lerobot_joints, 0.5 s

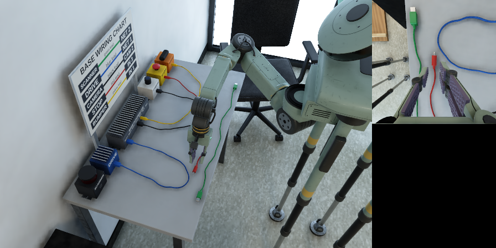R joints 44 106 -83 130 -73 74 -3, 553 188 56, 0 18 -98, 100 -1 0, 26. Torso joints 599. Base. Camera 350 918 1093, 22 -63 -74, -95 -32 0
{"j1.pos": 43.6, "j2.pos": 106.1, "j3.pos": -83.2, "j4.pos": 130.5, "j5.pos": -73.0, "j6.pos": 74.5, "j7.pos": -2.5, "grip.pos": 21, "t1.pos": 599.0, "forward.pos": 0.0, "left.pos": 0.0, "turn_left.pos": 0.0}

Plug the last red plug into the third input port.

{"j1.pos": 40.9, "j2.pos": 104.6, "j3.pos": -88.7, "j4.pos": 130.7, "j5.pos": -78.1, "j6.pos": 71.4, "j7.pos": 0.9, "grip.pos": 20, "t1.pos": 599.1, "forward.pos": 0.0, "left.pos": 0.0, "turn_left.pos": 0.0}
